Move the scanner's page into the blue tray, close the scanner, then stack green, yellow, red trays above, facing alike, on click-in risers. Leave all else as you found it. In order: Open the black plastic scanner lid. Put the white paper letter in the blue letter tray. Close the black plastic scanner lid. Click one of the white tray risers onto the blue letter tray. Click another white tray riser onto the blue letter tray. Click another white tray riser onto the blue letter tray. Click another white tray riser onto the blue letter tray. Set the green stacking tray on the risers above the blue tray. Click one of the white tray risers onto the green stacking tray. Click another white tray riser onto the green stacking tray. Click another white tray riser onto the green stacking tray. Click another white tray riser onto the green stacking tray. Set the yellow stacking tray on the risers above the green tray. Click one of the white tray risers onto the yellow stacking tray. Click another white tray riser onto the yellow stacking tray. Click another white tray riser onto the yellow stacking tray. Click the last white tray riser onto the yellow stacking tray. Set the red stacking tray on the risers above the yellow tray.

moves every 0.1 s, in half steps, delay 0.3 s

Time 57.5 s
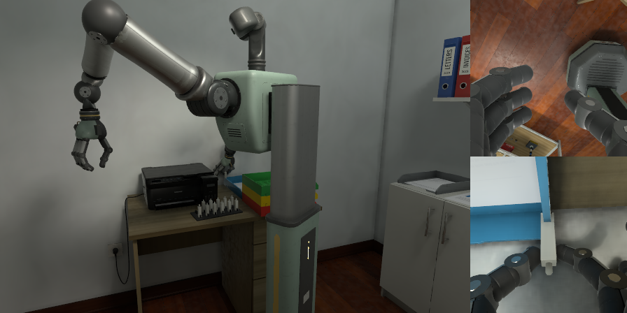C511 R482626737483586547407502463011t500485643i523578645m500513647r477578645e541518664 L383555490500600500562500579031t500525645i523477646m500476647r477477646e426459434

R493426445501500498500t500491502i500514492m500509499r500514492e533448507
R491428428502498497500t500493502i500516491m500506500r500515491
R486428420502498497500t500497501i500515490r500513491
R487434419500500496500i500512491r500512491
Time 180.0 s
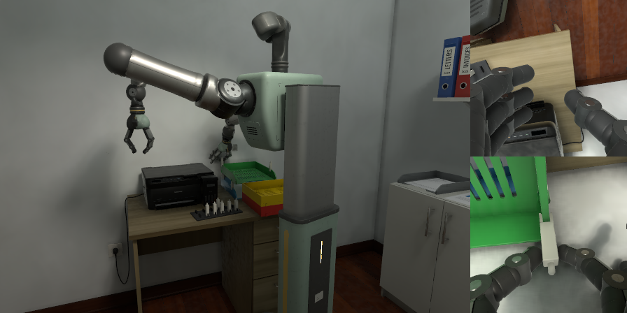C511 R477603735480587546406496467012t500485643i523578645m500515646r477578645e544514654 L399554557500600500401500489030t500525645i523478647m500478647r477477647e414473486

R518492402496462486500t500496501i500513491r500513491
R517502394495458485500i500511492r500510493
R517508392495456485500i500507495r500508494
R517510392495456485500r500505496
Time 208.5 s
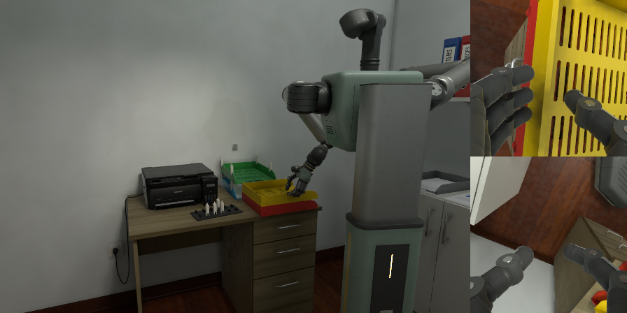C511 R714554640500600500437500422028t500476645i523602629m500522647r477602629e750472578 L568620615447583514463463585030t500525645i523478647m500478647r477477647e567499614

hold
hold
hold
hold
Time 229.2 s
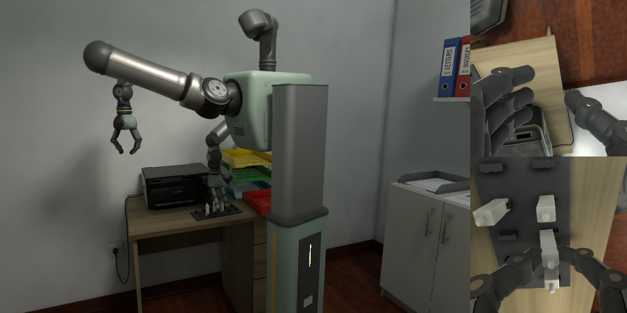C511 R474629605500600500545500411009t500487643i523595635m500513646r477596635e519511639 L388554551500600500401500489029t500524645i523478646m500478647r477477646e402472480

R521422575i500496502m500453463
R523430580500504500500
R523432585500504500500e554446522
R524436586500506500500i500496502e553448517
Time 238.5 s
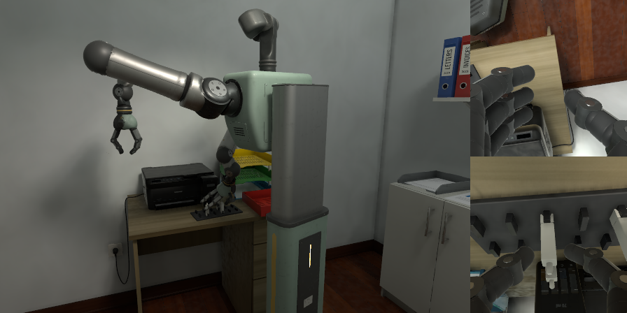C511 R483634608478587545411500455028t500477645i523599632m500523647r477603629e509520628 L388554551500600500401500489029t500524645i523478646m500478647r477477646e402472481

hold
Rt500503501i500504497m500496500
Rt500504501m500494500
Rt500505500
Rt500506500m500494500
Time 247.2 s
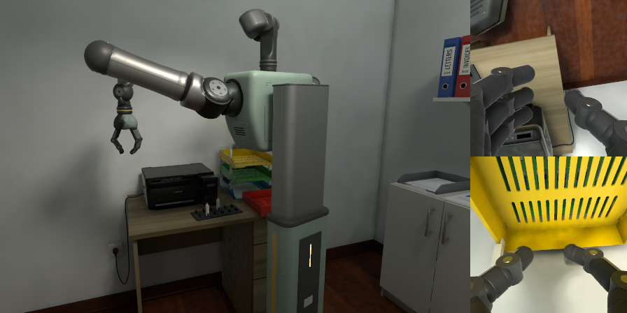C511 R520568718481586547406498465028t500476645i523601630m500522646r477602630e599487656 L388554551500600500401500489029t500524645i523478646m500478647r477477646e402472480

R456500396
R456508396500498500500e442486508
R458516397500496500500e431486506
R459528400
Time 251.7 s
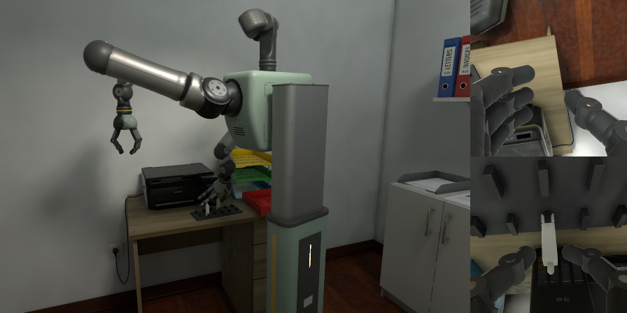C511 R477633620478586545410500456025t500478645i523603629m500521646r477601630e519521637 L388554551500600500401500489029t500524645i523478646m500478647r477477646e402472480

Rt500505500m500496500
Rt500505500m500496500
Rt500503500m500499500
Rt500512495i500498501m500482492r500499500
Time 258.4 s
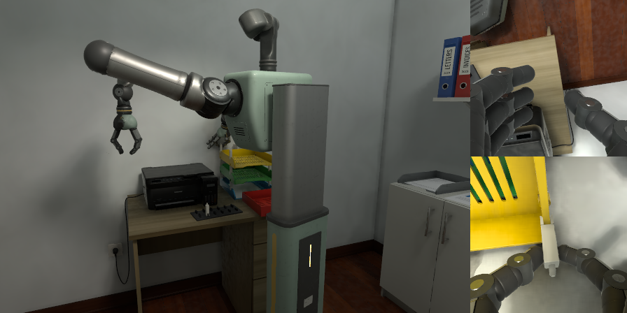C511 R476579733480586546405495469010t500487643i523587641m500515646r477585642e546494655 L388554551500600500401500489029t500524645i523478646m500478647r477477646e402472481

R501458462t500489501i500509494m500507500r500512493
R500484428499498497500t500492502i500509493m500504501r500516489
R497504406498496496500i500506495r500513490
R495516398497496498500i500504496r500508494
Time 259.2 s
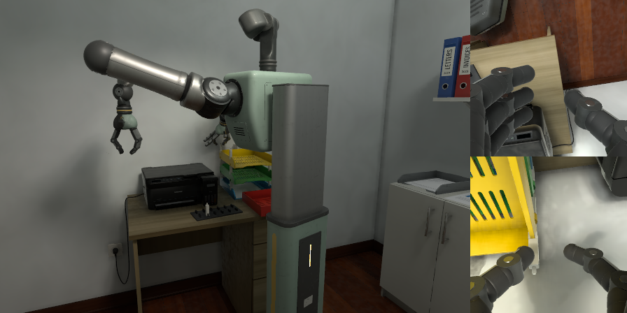C511 R474574715480587545406496467028t500477645i523594637m500522647r477594636e554485656 L388554551500600500401500489029t500524645i523478646m500478647r477477646e402472480

R495524393497496498500r500504496
R492524394497496498500
R495524393498496496500r500502498e464504491
R496522396498496496500e459502488
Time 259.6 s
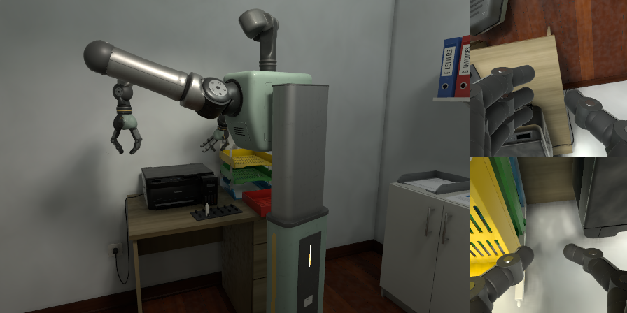C511 R473579692481588543407497465028t500476645i523594636m500522647r477598633e554484656 L388554551500600500401500489029t500524645i523478646m500478647r477477646e402472480

R496522396497498498500e457506487
R494524395497498498500e453510485
R495524393495496497500e447514481
R495524398497496498500e444514477
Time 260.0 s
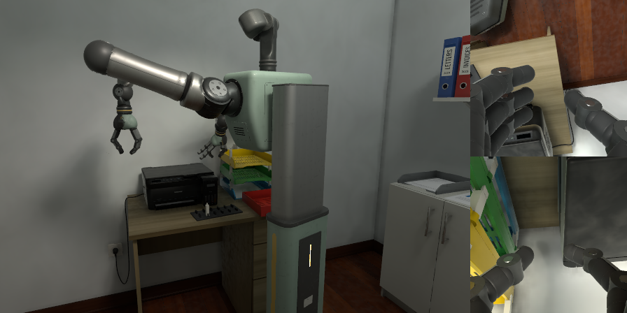C511 R471584669481589541408498462028t500476645i523594636m500522647r477596635e548485654 L388554551500600500401500489029t500524645i523478646m500478647r477477646e402472480

R495530398497496498500
R495538398
R493550404497498498500
R495560409497496498500
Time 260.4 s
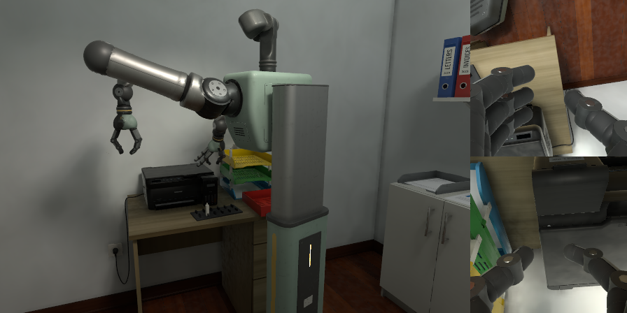C511 R469589646482591538408498460028t500476645i523594636m500522647r477596635e537487650 L388554551500600500401500489029t500524645i523478646m500478647r477477646e402472480

R497564417
R497566417498498499500
R496566415497496498500e442554448
R496564419e449550448 Le500500504
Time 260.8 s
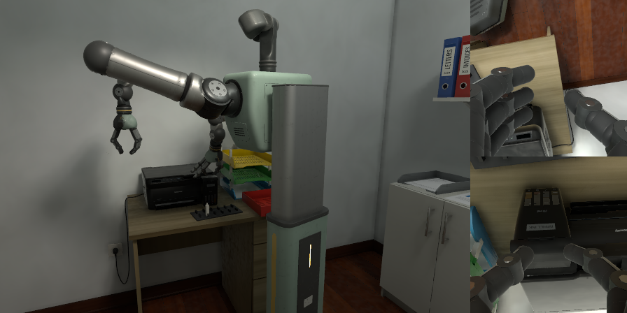C511 R468598627482592536409499458028t500476645i523594636m500522647r477596635e523496643 L388554551500600500401500489029t500524645i523478646m500478647r477477646e402472480

R497554429498498499500
R498542443
R502526469
hold
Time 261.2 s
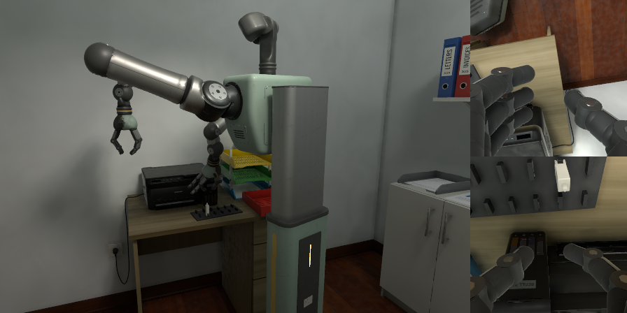C511 R466615607483592534410500456028t500476645i523594636m500522647r477596635e511507632 L388554551500600500401500489029t500524645i523478646m500478647r477477646e403473480

hold
hold
R503498499
hold
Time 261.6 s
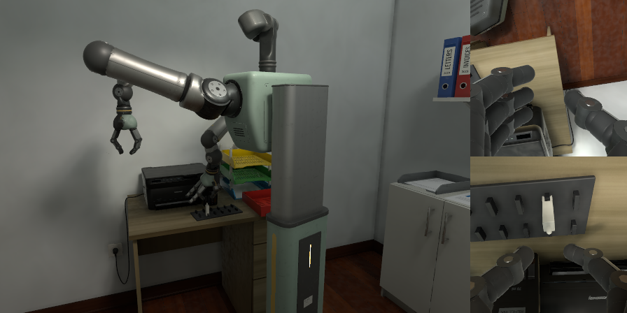C511 R465621599483592534410500456028t500476645i523594636m500522647r477596635e507513627 L388554551500600500401500489029t500524645i523478646m500478647r477477646e402472481

R501510498
R499528502
R498540503
R499542502
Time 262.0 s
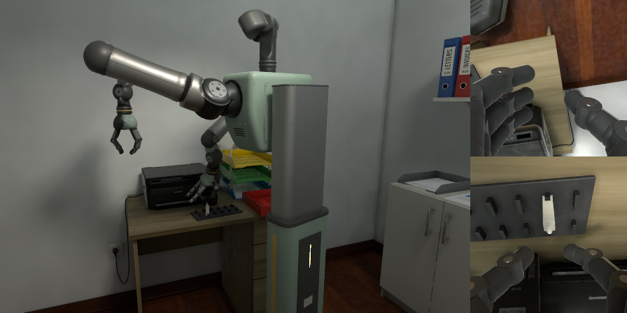C511 R465621599483593534410500456028t500476645i523594636m500522647r477596635e507513627 L388554551500600500401500489029t500524645i523478646m500478647r477477646e402472480

R502536501
R503532499
R501520498e505522499
R503508499
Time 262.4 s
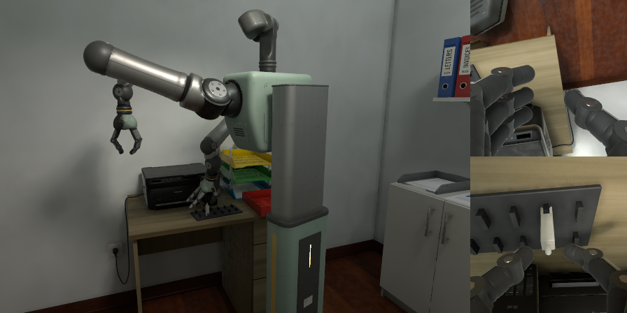C511 R465630600483593534410500456028t500476645i523594636m500522647r477596635e507518625 L388554551500600500401500489029t500524645i523478646m500478647r477477646e402472480

hold
hold
hold
Rt500504500i500509493m500496500r500507494
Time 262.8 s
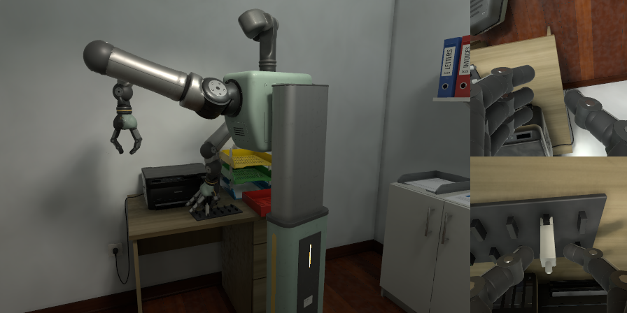C511 R465634600483593534410500456028t500476645i523594636m500522647r477596635e508522625 L388554551500600500401500489029t500524645i523478646m500478647r477477646e402472480

Rt500506500m500495500
Rm500495500
Rt500506500m500495500
Rt500506500m500495500
Rt500506500m500495500
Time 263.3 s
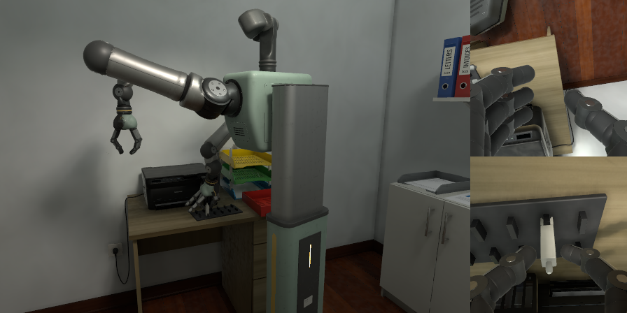C511 R465634600483593534410500456021t500480645i523599632m500519647r477599632e508522625 L388554551500600500401500489029t500524645i523478646m500478647r477477646e402472480

Rt500506500m500495500
Rt500506497m500490496
Rt500519490i500499501m500471484r500499501
R503500499t500529481i500496503m500456468r500496503
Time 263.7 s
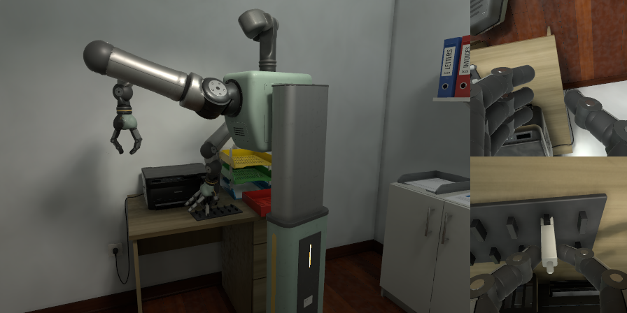C511 R465634600483593534410500456011t500485646i523601631m500514647r477601631e508522625 L388554551500600500401500489029t500524645i523478646m500478647r477477646e402472480

R503486499t500532479i500493505m500454464r500493505
R504460500i500493505m500453464r500493505
R517440515i500493505r500493505
R536436537500502500500t500530481i500493504r500493504
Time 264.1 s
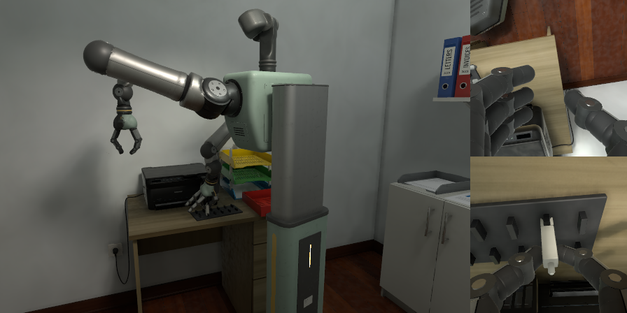C511 R465633600483593534410500456007t500488644i523598633m500513646r477598634e508522625 L388554551500600500401500489029t500524645i523478646m500478647r477477646e402472480

R552434558i500493504r500493504
R560438567500502500500i500493504m500453463r500493504e547424558
R564440569500504500500i500493504r500493504e547412550
R564438569i500493504r500493504e560426551
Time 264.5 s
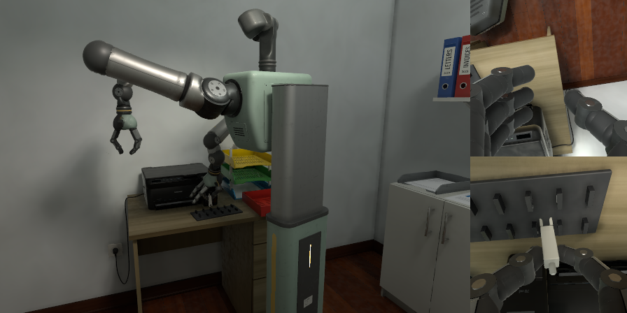C511 R470621605483593534410500456007t500489644i523589639m500513646r477589639e511515631 L388554551500600500401500489029t500524645i523478646m500478647r477477646e402472481

R563440567501504498500i500493503r500494503e577438551
R565440568
R564440569500502500500
R564438569500504500500
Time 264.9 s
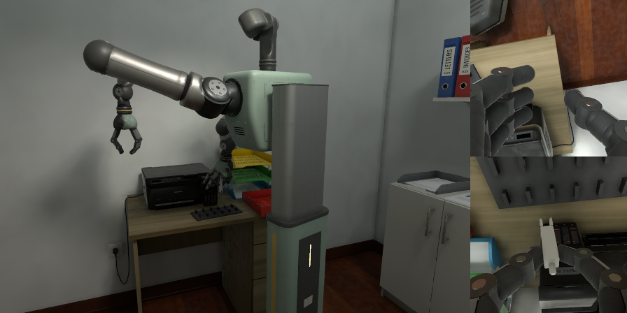C511 R483608620484593534409499458006t500489644i523581644m500513646r477581644e523499643 L388554551500600500401500489029t500524645i523478646m500478647r477477646e402472480

R563442567
R562440568501504498500e607454523
R562438568e614456515
R562440568500504500500e619464506
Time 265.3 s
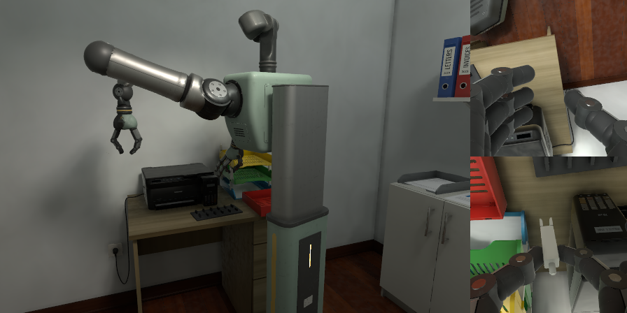C511 R496595635484593534408499460006t500489644i523577645m500513646r477578645e544488653 L388554551500600500401500489029t500524645i523478646m500478647r477477646e402473480

R566440570
R564440569501504498500
R566444570501504498500
R566448573
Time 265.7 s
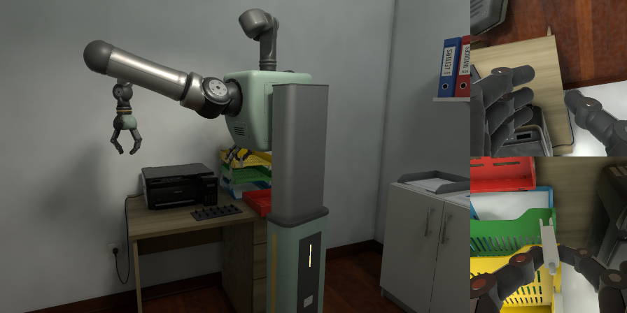C511 R509582650485593534407499462006t500489644i523577645m500513646r477578645e570479657 L388554551500600500401500489029t500524645i523478646m500478647r477477646e402472480

R569460577500504500500
R572476579
R574490580501504498500
R575494583503504499500
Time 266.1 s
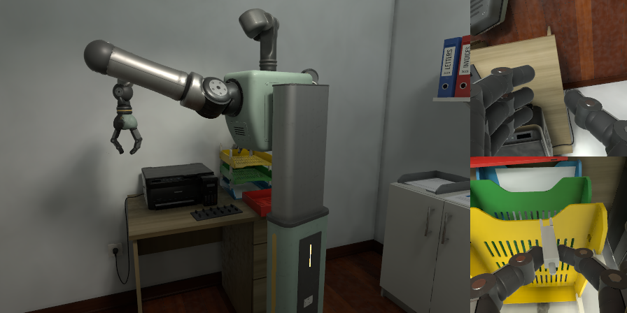C511 R523571665486593535407500464006t500489644i523577645m500513646r477578645e596477654 L388554551500600500401500489029t500524645i523478646m500478647r477477646e402472480

R575496583503504499500
R575496583500504500500
R566496573500504500500
R557496561
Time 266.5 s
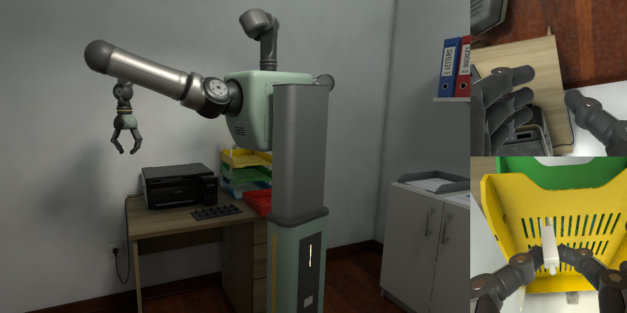C511 R538569683487593535406500466006t500489644i523577645m500513646r477578645e615484648 L388554551500600500401500489029t500524645i523478646m500478647r477477646e402472480

R537498540503502499500e508502493
R518498517
hold
hold
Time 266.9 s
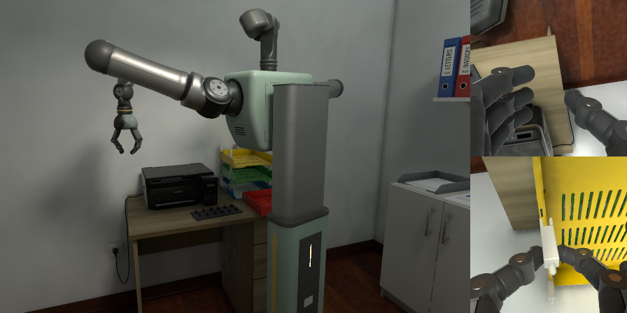C511 R552569698488593535405499469006t500489644i523577645m500513646r477578645e625491643 L388554551500600500401500489029t500524645i523478646m500478647r477477646e402472480

hold
hold
hold
R498498496
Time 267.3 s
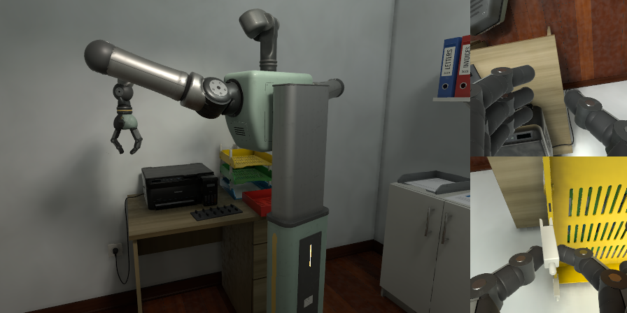C511 R553569699488593536405500469006t500489644i523577645m500513646r477578645e626490643 L388554551500600500401500489029t500524645i523478646m500478647r477477646e402472480

hold
hold
hold
R502512497497500505500
R502528497496500511500
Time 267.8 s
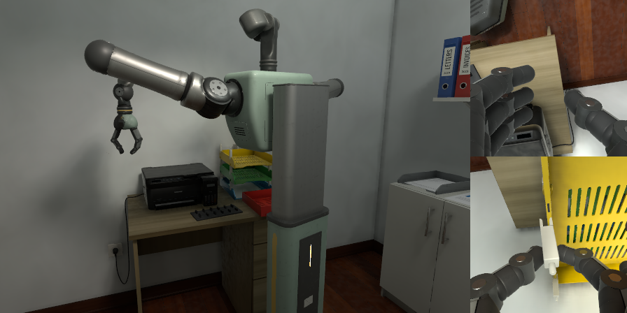C511 R552569699488593536405500469006t500489644i523577645m500513646r477578645e626490643 L388554551500600500401500489029t500524645i523478646m500478647r477477646e402472480

R505532496497500512500
R505528496498498508500t500529482m500452462r500499500
R502524497
R499522497
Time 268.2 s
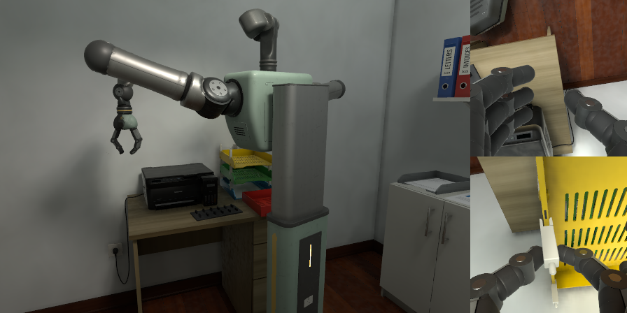C511 R552572699485593534405496469006t500489644i523577645m500513646r477578645e628492642 L388554551500600500401500489029t500524645i523478646m500478647r477477646e402472480

R498522499e494510506
R499522497e498514503
R501524494e498514503
R504532493
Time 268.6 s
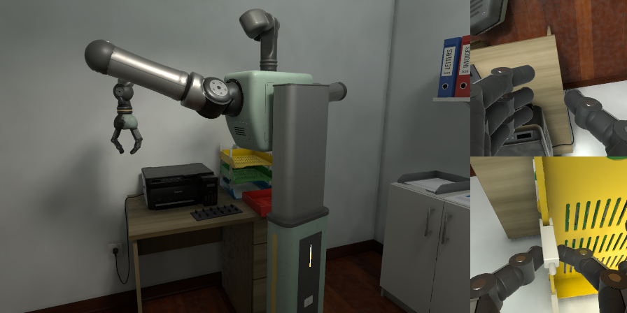C511 R552578699481592533405492468006t500489644i523577645m500513646r477577645e629495641 L388554551500600500401500489029t500524645i523478646m500478647r477477646e402472480

R505532496t500530481m500453465
hold
hold
R505528496
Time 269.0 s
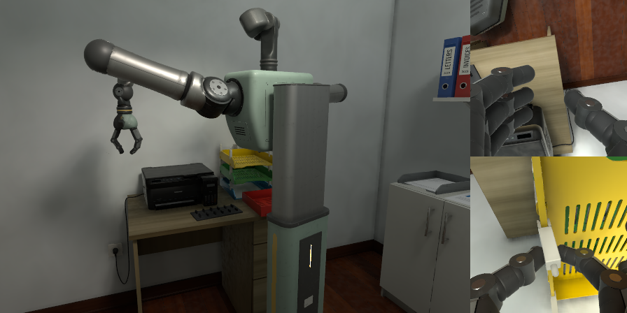C511 R552579698481592535405492468006t500490643i523577645m500513646r477577645e629497641 L388554550500600500401500489029t500524645i523478646m500478647r477477646e402472481

hold
hold
hold
R505510496
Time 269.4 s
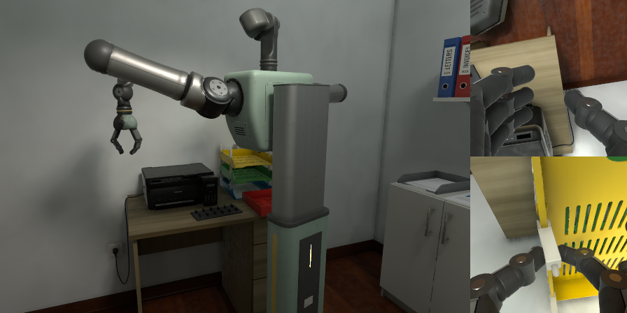C511 R552580698481592535406492468006t500490642i523577645m500514646r477577645e629497641 L388554551500600500401500489029t500524645i523478646m500478647r477477646e402472481

R504496498
R504484498
R503472499
R503462499
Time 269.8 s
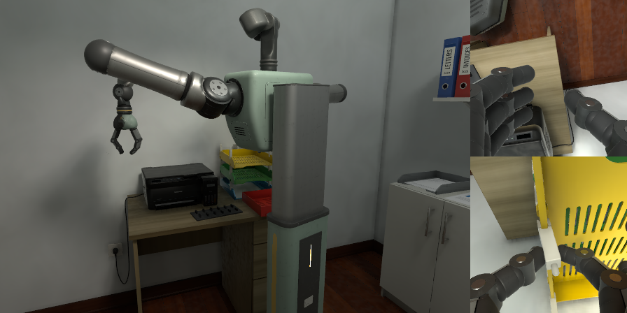C511 R552580698481592534406492468006t500490642i523577645m500513646r477577645e629497641 L388554551500600500401500489029t500524645i523478646m500478647r477477646e402472481

R501462498
R500464500
R501466503
R501478503
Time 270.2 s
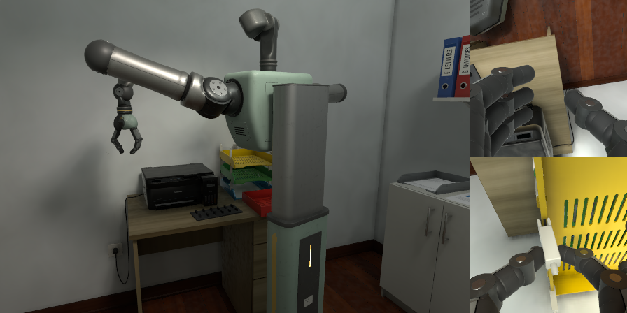C511 R552575699481592533406492468006t500489643i523577645m500513646r477577645e630497641 L388554551500600500401500489029t500524645i523478646m500478647r477477646e402472480

hold
hold
hold
R503516499501498505500
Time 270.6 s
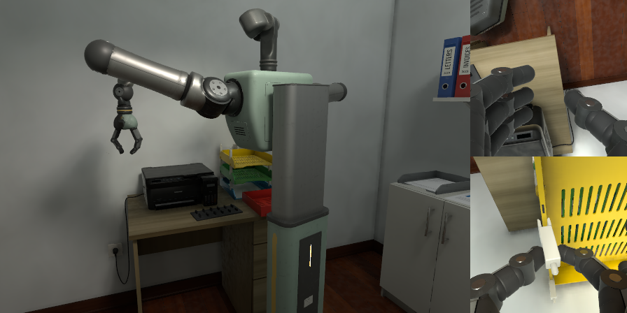C511 R552569699481592533405492468006t500489643i523577645m500513646r477577645e629495641 L388554551500600500401500489029t500524645i523478646m500478647r477477646e402472480

R502532501500496512500
R503536502500496512500
R503530502
R500524500501498503500
R499522497
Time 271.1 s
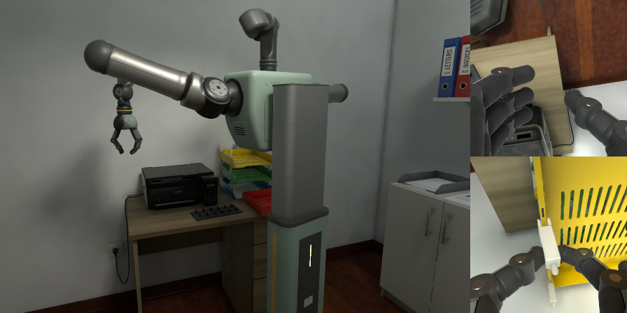C511 R552572700477592533406489467006t500489643i523577645m500513646r477577645e631497640 L388554551500600500401500489029t500524645i523478646m500478647r477477646e402472480

R500522496
R500522496
R503528495
R503536495
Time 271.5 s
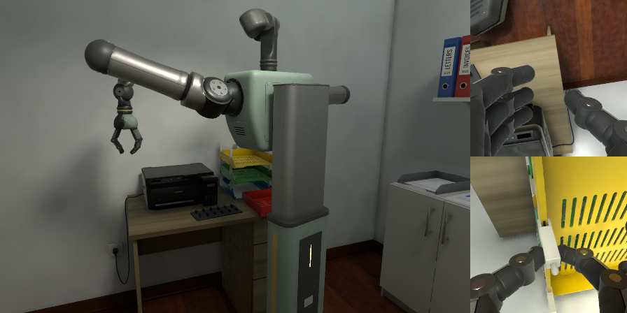C511 R552578700474591533407486466006t500489643i523577645m500513646r477577645e633499639 L388554551500600500401500489029t500524645i523478646m500478647r477477646e402472480

R503536495
R503536495
hold
R506534494
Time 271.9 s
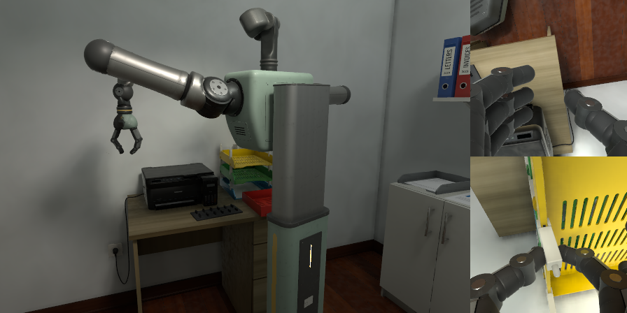C511 R552580700473590535407485466006t500491642i523577645m500514646r477577645e633500639 L388554550500600500401500489029t500524645i523478646m500478647r477477646e402472481

hold
hold
hold
hold
